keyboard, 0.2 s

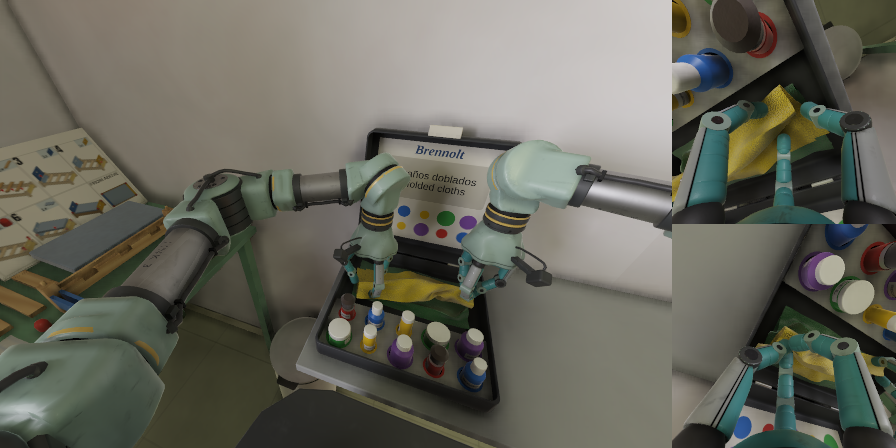R 262 396 320, -4 99 -10, -94 -1 33, 6, tips 0 3 145, 12 8 140, -12 10 149. L 71 440 383, -3 99 -10, -94 0 34, 43, tips 0 30 147, 26 -15 147, -25 -15 147. Base. Head 20 36. Camera 477, 0 59 81, 100 0 0

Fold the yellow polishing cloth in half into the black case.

R> z10 L> f1
